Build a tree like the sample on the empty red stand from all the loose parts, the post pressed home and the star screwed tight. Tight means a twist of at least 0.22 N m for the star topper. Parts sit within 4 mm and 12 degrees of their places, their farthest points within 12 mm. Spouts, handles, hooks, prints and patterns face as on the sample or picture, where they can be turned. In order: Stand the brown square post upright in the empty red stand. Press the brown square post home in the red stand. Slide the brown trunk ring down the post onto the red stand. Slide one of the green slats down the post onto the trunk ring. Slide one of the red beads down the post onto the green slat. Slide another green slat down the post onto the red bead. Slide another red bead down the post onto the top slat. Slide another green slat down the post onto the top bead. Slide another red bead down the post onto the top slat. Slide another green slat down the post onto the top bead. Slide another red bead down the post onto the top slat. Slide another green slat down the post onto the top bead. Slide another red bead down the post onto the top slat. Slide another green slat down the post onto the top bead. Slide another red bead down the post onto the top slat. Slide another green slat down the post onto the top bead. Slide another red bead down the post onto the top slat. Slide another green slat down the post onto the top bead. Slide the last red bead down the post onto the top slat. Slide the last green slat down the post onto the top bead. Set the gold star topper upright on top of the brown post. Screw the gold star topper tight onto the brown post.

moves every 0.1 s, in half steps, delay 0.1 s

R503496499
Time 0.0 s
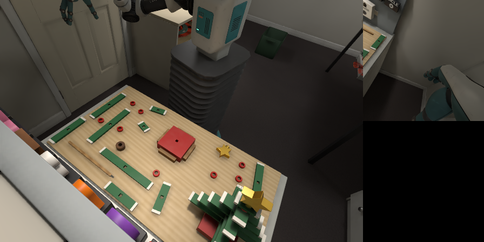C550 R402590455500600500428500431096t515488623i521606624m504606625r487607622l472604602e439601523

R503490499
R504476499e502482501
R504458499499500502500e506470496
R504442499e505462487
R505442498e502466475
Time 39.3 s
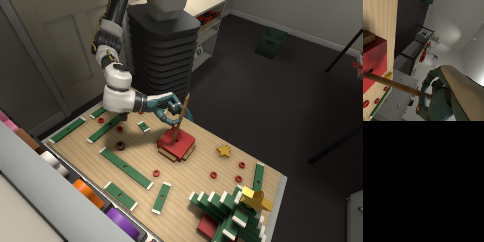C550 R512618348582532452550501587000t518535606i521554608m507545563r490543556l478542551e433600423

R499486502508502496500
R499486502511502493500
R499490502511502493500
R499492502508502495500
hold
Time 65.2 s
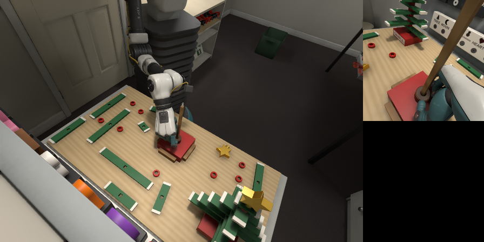C550 R510648348537593498494500400016t517525607i517568608m506545563r490543555l478542551e462619446

Rt500495500i500504500
Rt499494500i499506499m500499503r500499502l500499501
Rt499496500m500499506r501496504l501497503
Rm500500506r500499505l500499504
Rt500501500m500500506r500499503l501499503
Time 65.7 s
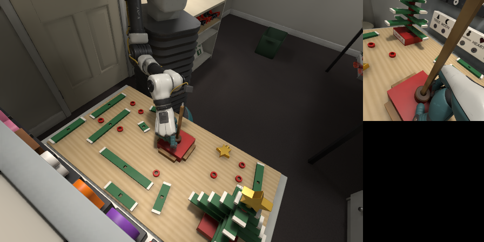C550 R510648348537593498494500400025t516519607i516574607m506544568r490541559l478540553e462619447

Rt500501500m500500505r500501505l501499506
R499494502i500499500
R490488503m500500502
R477478505r500500502
R461472503500502500500
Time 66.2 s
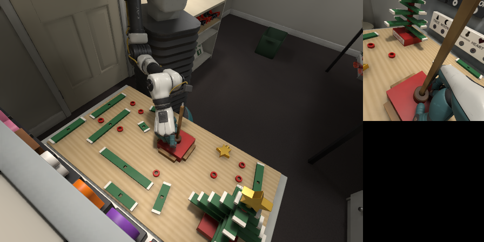C550 R508647348537593498494500400024t516520607i516574607m506544574r490541565l479539559e460619446

R446466496500506500500r500499501
R433472484500514500500r500499501
R420480469499522502500
R415492459499528502500
R413498454499530502500
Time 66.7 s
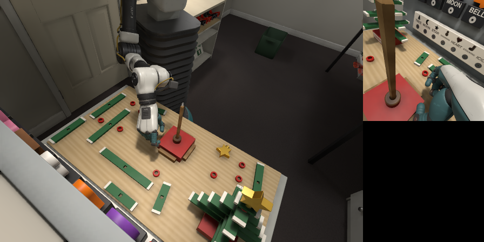C550 R490642342536593493480500402024t516520607i516574607m506544574r490540566l479539559e447617442

R413504452501530503500
R413506452501530503500
R417510453499530502500
R421514454497532501500
R435518462499528502500
